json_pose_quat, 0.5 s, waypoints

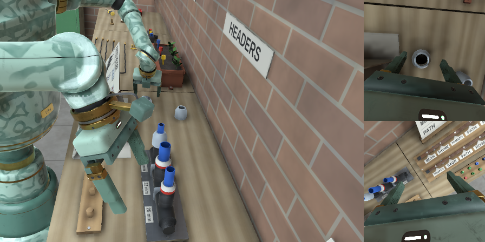R 518 -326 305, 43 -1 -90, 0 -100 1, 110. L 334 432 61, -6 35 -93, 98 18 0, 86. Base. Camera 630 -683 672, -10 84 -54, 97 19 12
{"right": {"position": [0.518, -0.326, 0.305], "rotation": [0.005, 0.976, -0.001, 0.219], "gripper": 0.110}, "left": {"position": [0.334, 0.432, 0.061], "rotation": [0.138, -0.630, -0.755, -0.117], "gripper": 0.086}, "base": [0.000, 0.000, 0.000]}

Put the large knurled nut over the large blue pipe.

{"right": {"position": [0.518, -0.327, 0.305]}, "left": {"position": [0.330, 0.429, 0.009]}}
